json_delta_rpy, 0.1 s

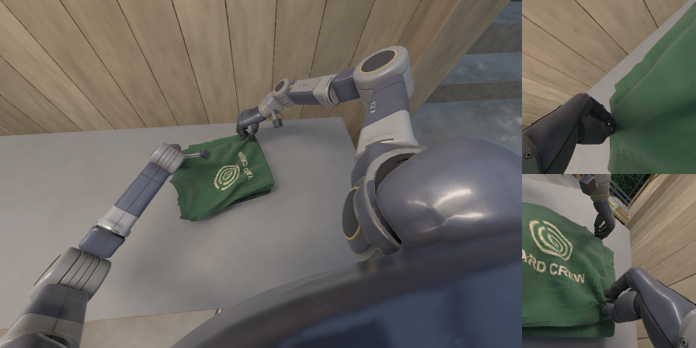R 596 -235 100, 6 13 -99, 45 88 14, 0, tips 16 38 125, 21 53 126, 6 52 126, -12 47 122, -28 49 109. L 610 46 75, 10 19 -98, -98 16 -7, 0, tips 14 -45 124, 19 -58 126, 5 -48 125, -12 -47 121, -28 -49 109. Base. Head -28 58. Camera 95 -34 689, 46 -25 -85, -47 -88 0

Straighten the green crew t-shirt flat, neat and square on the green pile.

{"right": {"position": {"x": 0.1, "y": -0.3, "z": 0.0}}, "left": {"position": {"x": 0.3, "y": 0.2, "z": 0.8}}}
